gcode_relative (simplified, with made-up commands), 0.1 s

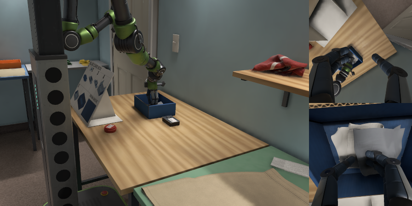R 454 96 41, -1 -4 -100, -7 -100 4, 24, tips 0 -21 145, 12 20 146, -12 20 146. L 376 309 337, 0 0 -100, 76 66 0, 54, tips 0 36 146, 12 -35 147, -12 -35 146. Base. Camera -278 -1198 537, 48 82 -32, 87 -50 3

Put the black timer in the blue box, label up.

T1 G91 G1 X0.2 Y2.3 Z3.9 A1.9 B0.2 C0.1 S25.9
T2 G91 G1 X0.0 Y0.0 Z0.0 A0.0 B0.0 C0.0 S54.8
